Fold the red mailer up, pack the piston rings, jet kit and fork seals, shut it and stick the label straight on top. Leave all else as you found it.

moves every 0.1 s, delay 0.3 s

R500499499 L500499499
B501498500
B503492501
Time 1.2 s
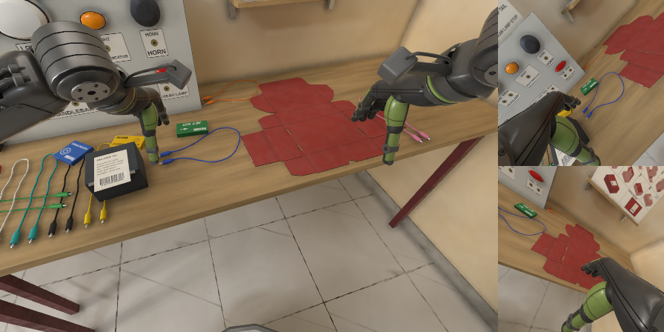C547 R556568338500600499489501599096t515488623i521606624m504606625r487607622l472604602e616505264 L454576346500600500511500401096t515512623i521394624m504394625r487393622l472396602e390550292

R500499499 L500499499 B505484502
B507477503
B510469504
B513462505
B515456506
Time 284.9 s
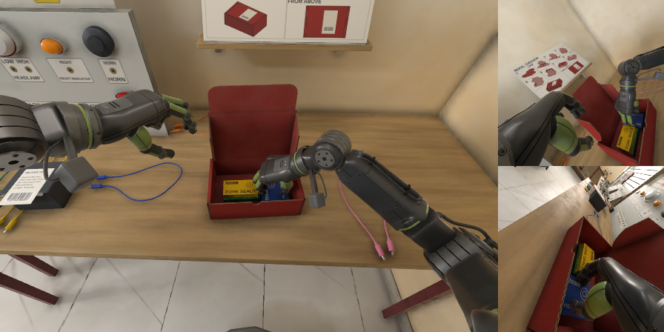C547 R518628351504598521402500519033t515523625i524571625m506571626r490541566l479539559e594601294 L467568338531587538444549433043t515482625i524424626m506424625r490460566l478461560e374562269

R501501499
hold
hold
Ri500501500 L511498498503494500500t500493500i500506500m500505500
L521497498505487499500
L525496498506484498500t500493500i500506500m500505500
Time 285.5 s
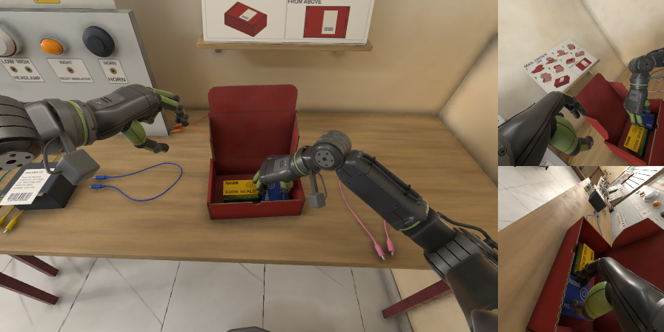C547 R518628351504598521402500519033t515523625i524571626m506571626r490541566l479539559e594601294 L464567340530586540449550430043t515482625i524424626m506424625r490460566l478461560e375564269

L525495499507484498500i500504500m500505500
Ri501501500 L525495500508484498500t500491498i500505499m500504499r500500499l500500499
L525495500507484498500t500499500i500501500m500502500l501500500
L525495499507485498500t500501500
L525496498507485498500
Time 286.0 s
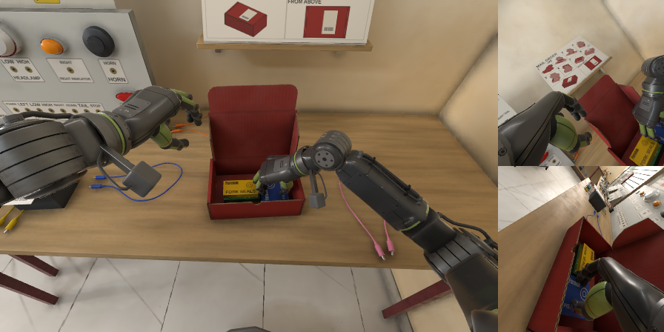C547 R518628351504598521402500519033t515523625i524571626m506571626r490541566l479539559e594601294 L473566340522582553466557426029t515475625i524431626m506430625r490460566l478461560e384569283

L524496498507484498500e552500533
L523496498506485498500e550496527
L514497499504491499500
hold
Ri500499500
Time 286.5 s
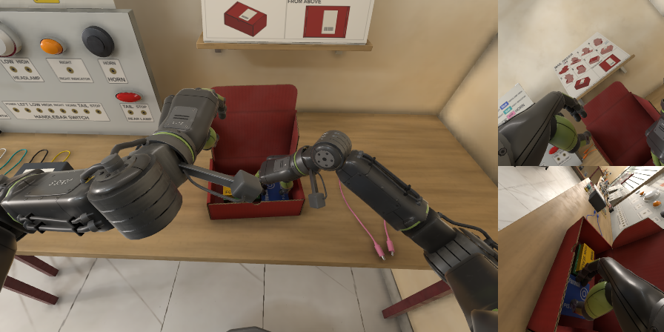C547 R518628351504598521402500519033t515523625i524571625m506571626r490541566l479539559e594601294 L486564340508573568491568427026t515474624i524433626m506432625r490460566l479461560e410573303

hold
L500499499
Ri500499500
R500502499
R500505499
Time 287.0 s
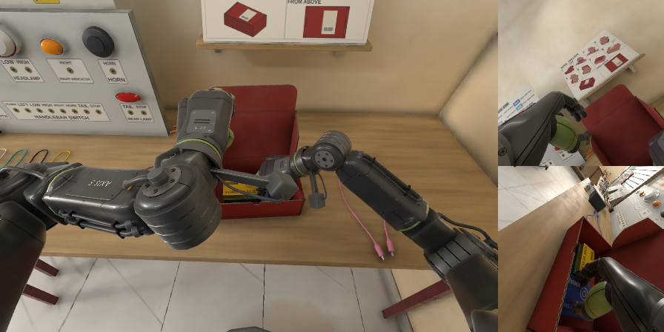C547 R518628351504598521402500519033t515523625i524571625m506571626r490541566l479539559e594601294 L489563341503571571497571429027t515474624i524433626m506432625r490460566l479461560e418572306

R500508499
R501509499
R502511499
Ri500502501
R503512499m500500499
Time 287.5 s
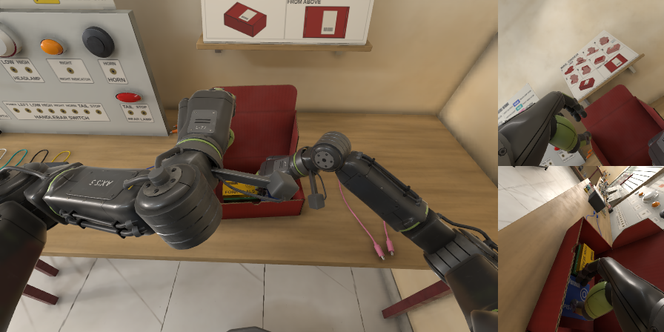C547 R517629352503598521402499519032t515523625i524569625m506570626r490541566l479539559e594602294 L490563341503571571497571429027t515474624i524433626m506432625r490460566l479461560e418572307

Ri500503501
Rt501500500
hold
Ri501504502
R502512499 L501498513496499500500i500501500m500501500
R502513499t502500500 L504494535490497500500
Ri502505502 L506492551485496500500
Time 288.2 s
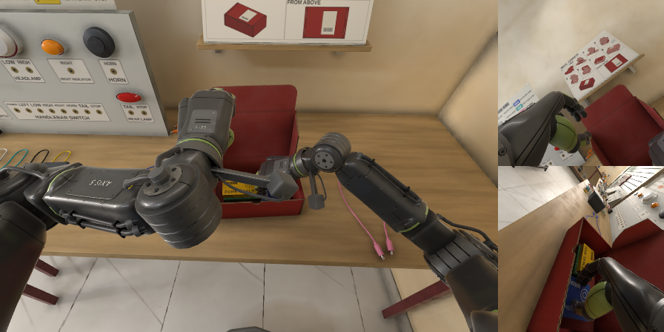C547 R517629352502598521402498519031t514523624i523569624m506570625r490541566l479539559e594602294 L490563341503571571497571430027t515474624i524433626m506432625r490460566l479461560e418572307

Ri502506502 L507492556484496500500e517483510
L506493555484496500500e519481510
Ri502507502 L506495551486497500500e522483509
Ri502508502 L504503538490498499500e516492505
L502515519e507503501
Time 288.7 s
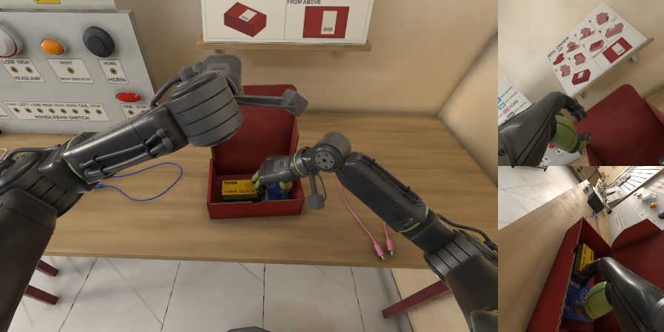C547 R517628352502598522402498519031t515523624i523568625m506570625r490541566l479539559e594602294 L492561362498585553502553415026t515474624i524433626m506433625r490460566l479461560e423568310

Ri502508502 L500519506504499500500t500496499i500503499m500502499
Ri502509502 L498515500512499501500t501485496i499508498m500506498r500500498l500500498
L499509497517500501500t500494499i500503499m500502499r499500500l500500499
L500506496518501500500t501486496i499507498m500507498r500500498l500500498
Ri502510502 L500506496518500500500t500501501i500500501m500500501r500500501l500500501
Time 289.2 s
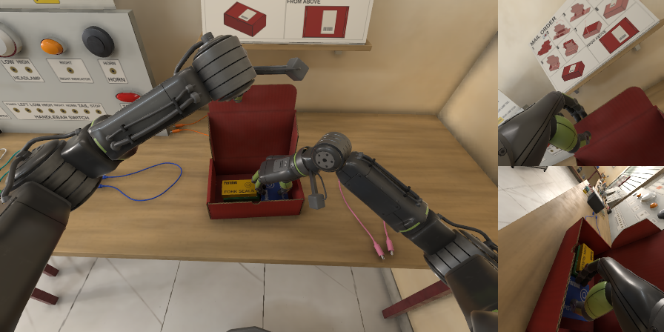C547 R517628352502598522402497519031t515523624i524568625m506570625r490541566l479539559e594602294 L493566375497589546505546412022t515472624i524435625m506434625r490460566l479461560e429566312

L500506497518500501500t501491497i499505499m500505499r500499498l500500499
Ri502511502 L499506497518500501500t499511503i501495501m500496502r500500502l500500502e492511494
L499508497518500501500t499513503i501496501l500500501
Rt500501500 L499509496518500501500t499518504i501493501m500493502
Rt499500500i502511502 L499508495518500501500t499513502
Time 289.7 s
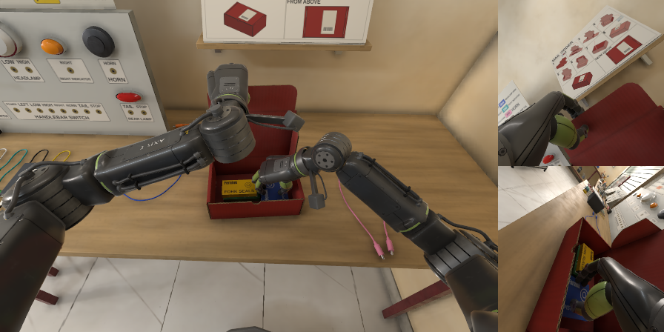C547 R517628352502598522402497519031t516523624i524569625m506570625r490541566l479539559e594602294 L494569374496568573503574432006t516460621i523439625m506440624r490459564l479461558e424574309

L500507495518500501500t500506501m500498500
Ri502512502 L500507496517500501500t500497500i500501500e498510495
L499507496516500501500t501495499e499508496
L499507496515500501500t501494499i499505499e500508496
Ri502512502 L499507497514499501500t501490499i499504499m500505500e502508497
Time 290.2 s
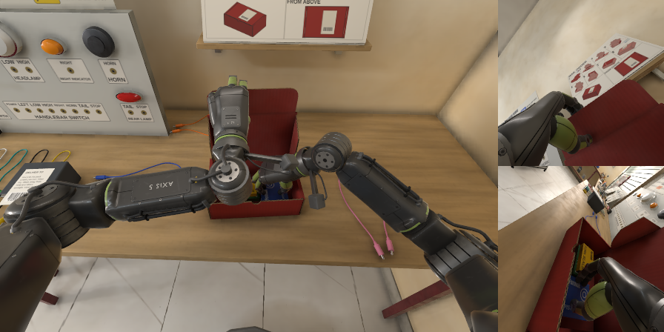C547 R517628352502598522402497519031t515524624i524569625m506570625r490541566l479539559e594602294 L494571372495539592502592461033t514478625i524429626m506433626r490460566l479461559e421582305

Ri502512502 L499508497512500501500t501492499m500501500e503507497
L499509498510500500500i500504499e502507497
R501514499i503512502 L499509499508500500500t501490498i499507499m500505498
Ri503513502 L499510499506499501500t503474492i498516497m500514495r500500498l500500498
L499510499505499501500t505461483i497525494m499522491r500500497l501500497
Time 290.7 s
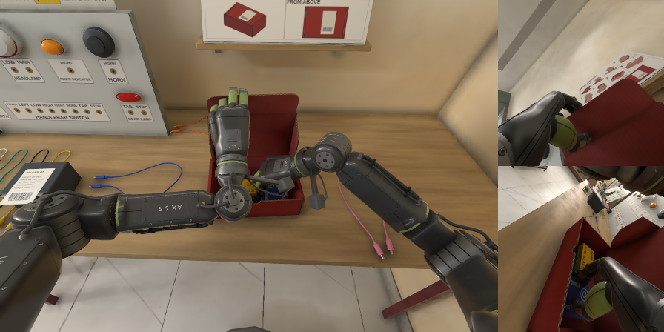C547 R517629352502598522402497519031t515524624i523570625m506570625r490541566l479539559e594602294 L494573369495514599500599486031t514475625i524425626m506432626r490460566l479461559e421586303

L499511500503500501500t505462480i497526493m499523490r500500497
L498510501502500500500t504475486i498522493m499520491r500500497l501499497
L498508500502499500500t503480489i499515495m499520490r500500497
L499507500t503480489m497520490r500500497l500500498
L499507500499499500500t502478488i498513496m497521489r500500497l500500498
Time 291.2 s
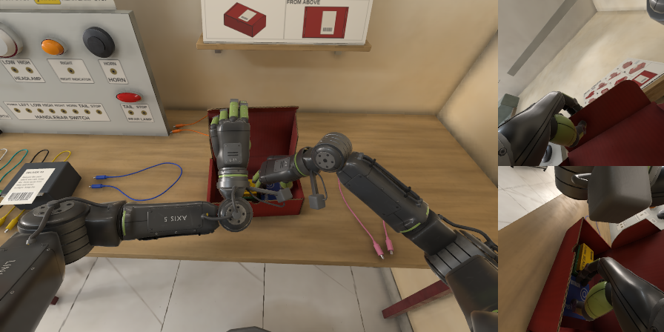C547 R517628352502598522402497519032t515524624i523570625m506570625r490541566l479539559e594602294 L494576367496504600500600496000t516453619i523438623m507440624r490460563l479461557e422589302

L498508500496499500500m499522488l500500498
L499509499494500500500t501489495i499507498m497512495r500500499l500500499
L499510500493500500500t500501500i500500499m499501500r500500502l500500501
L498510500491499500500i500499500m499500500r500500502
L498510499489499500500t500500499e498500499
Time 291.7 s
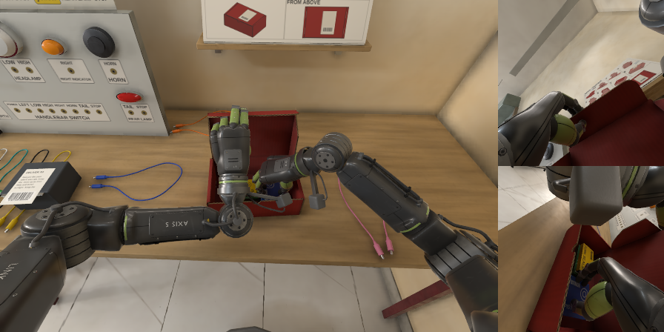C547 R517628352502598522402497519032t515524624i524570625m506570625r490541566l479539559e594602294 L494578365495504600500600496000t516451619i523440624m507441624r490460559l479460553e422591301

L499509499487500499500m499502499e498499500
L499509499485500499500t500503500i500500499m500500498
L498509499484499500500t499515503i500493500m500496499r500500502l500500502
L498509500484499500500t499520504i500490500m500495499r500499503l500500503
Ri503513501 L499509501486499500500t499516504i500490501m500496500r500499503
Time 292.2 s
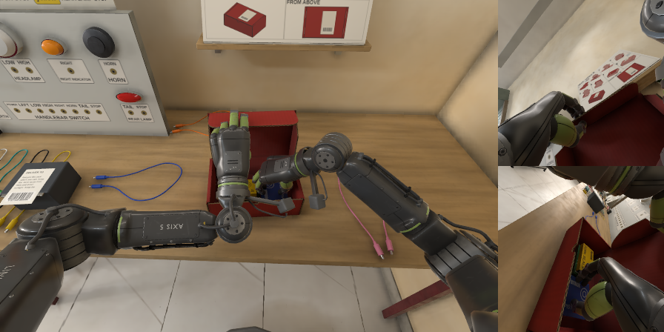C547 R517628352501598522402497519032t515524624i524570625m506570625r490541566l479539559e594602294 L494582363496522597501598478002t516453619i524436624m506436626r490460561l478460554e421591300

L498510502488499500500t500509502i500493501r500500502
L498510503490500499500t500504501i500495501m500503499r500500502l500500502
L498511504492500499500t500502501i500499501m500506499e500498501
Rt500499500i503512502 L498509504494500500500i500504500m500509499
Lt500501501i500509500m500511499r500500501l501501501
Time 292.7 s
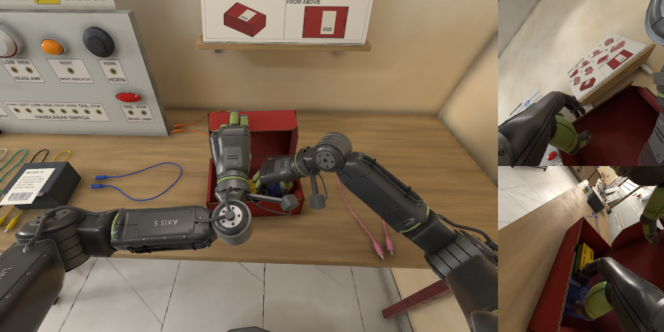C547 R517628352502598522402497519032t515524624i524571625m506570625r490541566l479539559e594602294 L494586361495544590502590456034t515473623i524423625m506424626r490460564l478460557e420592300

Li500508500m500512498
L499504503m500512498
Lm499511497
Ri503512503 Lm499510497
hold
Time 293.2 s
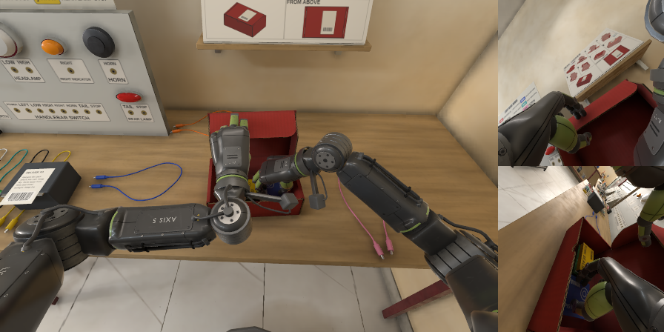C547 R518628352502598522402497519033t515523624i524571625m506570625r490541566l479539559e594602294 L494588362496548587502588452031t515475625i524430626m507428626r490460566l479461560e420591300

L498503502498499500500m500507498
L498501501495499500500t500505500i500495500m500501499
Ri503512501 L498496499490499499500m500498500
R500513499 L498491498486499499500m500497500
R501510498 L498489498484500499500m500497500
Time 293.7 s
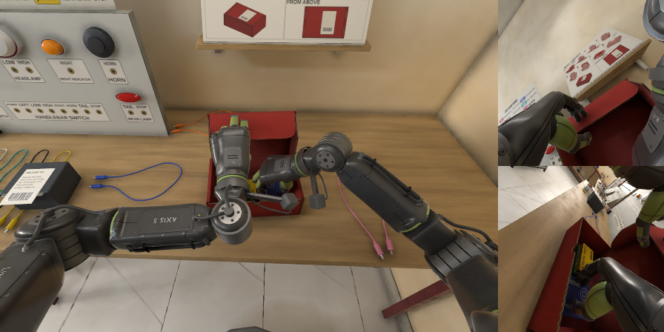C547 R517628352501598522402497519032t515523624i524570626m506570625r490541566l479539559e594602294 L494588361495549587502587451028t515475625i524431626m506434624r490460566l479461560e420591300

R500502497t500498500i503514501m500502501 L499487499483500499500t500506500i500495500m500492501
R499488494 L501484501482500499500m499492501e511484512
R499473490499501498500t500501500i502508500m500500501 L502481504482500499500m499492501
R502460486499503499500i499494499m500499500 L503479505482500499500
R506463483499505502500t500511500i497500498m500489499 L503478505482500499500t500503500i500496500m500495500
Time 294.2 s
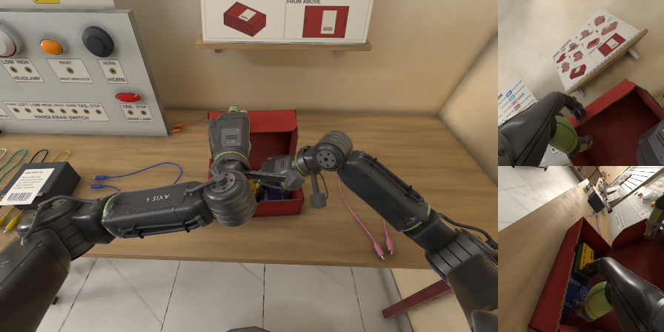C547 R518628351503598520402499519038t515522624i526579627m506571625r490541566l479539559e594601294 L494584359496571570504570429043t515483625i524424626m506425625r490460566l479461560e422588302

R512476482499508508500i497491499m500494499 L502476507481500499500m501498500e517475513
R518488482499509512500t500504500i498486500m500494500 L501474510481500499500e512464514
R520494483500510514500t500503500i500488500m500496500 L501473513482500499500e506455513
R520497487501511516500t500502500i500486499m500495500 L499476518482500499500t500503500i500498500m500498500e504453510
R520500492501510516500i500493499m500495500 L497483524482500499500e507457507
